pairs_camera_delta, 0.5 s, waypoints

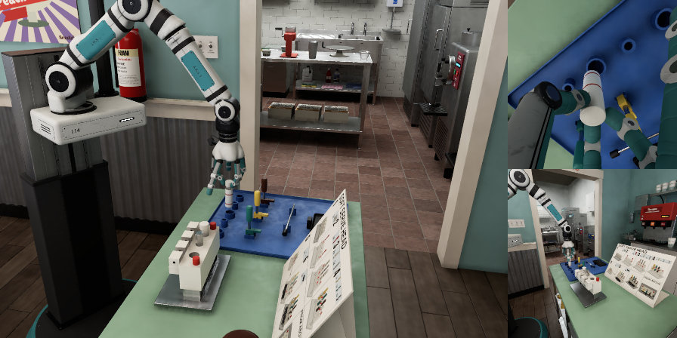R -84 44 1463, -1 92 39, 97 10 -23, 21, tips 0 -17 146, 102 -33 139, 11 15 146, -11 16 146, -101 -33 139. Camera 756, 1 -92 -39

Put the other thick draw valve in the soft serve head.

position x=-16 y=-18 z=-115 rotation rx=+0.2 ry=+12.3 rz=+5.4 grip=-15 thumb thumb_x=+0 thumb_y=+11 thumb_z=-7 index index_x=-9 index_y=+3 index_z=+5 middle middle_x=-7 middle_y=-10 middle_z=-6 ring ring_x=+7 ring_y=-10 ring_z=-6 little little_x=+9 little_y=+3 little_z=+5
